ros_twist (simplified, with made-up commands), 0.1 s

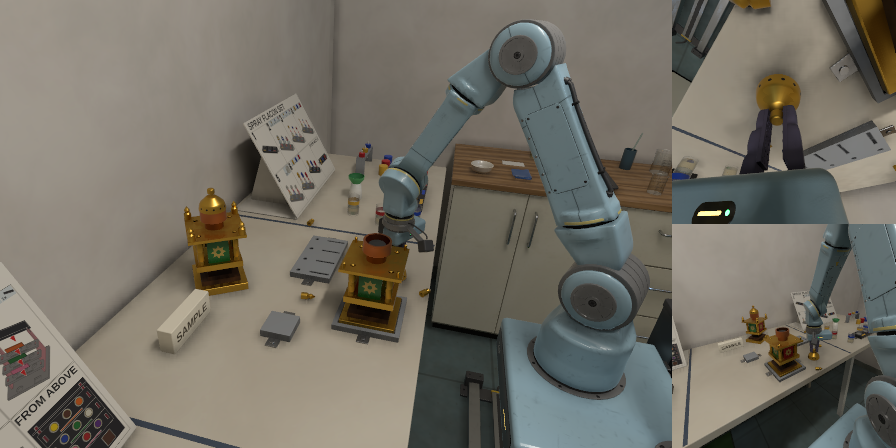R 428 -153 49, 0 0 -100, 51 86 0, 13. Base. Camera 347 724 590, 22 -86 -46, -96 -26 3

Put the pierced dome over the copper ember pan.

twist: {linear: {x: -0.004, y: 0.009, z: 0.060}, angular: {x: 0.00, y: 0.00, z: 0.00}}
gripper: {position: 0.000}
cmd_vel: {linear: {x: 0.000, y: 0.000}, angular: {z: 0.00}}
